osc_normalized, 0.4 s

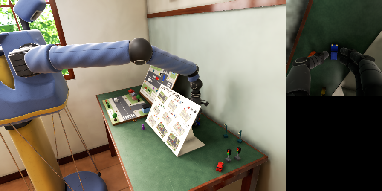R 976 -332 29, 0 0 -100, -86 -51 0, 34, tips 0 -29 176, 15 28 178, -15 27 178. Base. Camera 384 -1256 702, 23 89 -39, 95 -29 -10

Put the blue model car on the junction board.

[-0.002, 0.001, -0.019, 0.000, 0.000, 0.000, 0.58, 0.000, 0.013, 0.000, 0.000, -0.008, 0.001, 0.000, -0.013, 0.000, 0.000, 0.000, 0.000]
